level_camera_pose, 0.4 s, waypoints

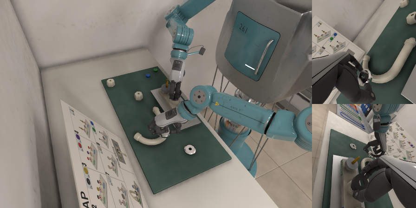R 99 583 667, 0 100 1, -28 1 -96, 42, tips 15 18 124, 24 74 125, 7 75 125. L 50 622 479, 0 100 0, 100 0 9, 22, tips 17 -21 107, 17 -72 107, 6 -45 63. Base. Camera 1480, 2 70 71, 100 -3 0
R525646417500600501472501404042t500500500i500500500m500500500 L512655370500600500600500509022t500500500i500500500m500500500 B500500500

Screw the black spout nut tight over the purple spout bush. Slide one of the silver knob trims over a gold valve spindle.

R524647417500600501472500404027t502513498i499494499m500494498 L512655370500600500600500509007t500495499i501505499 B499500500
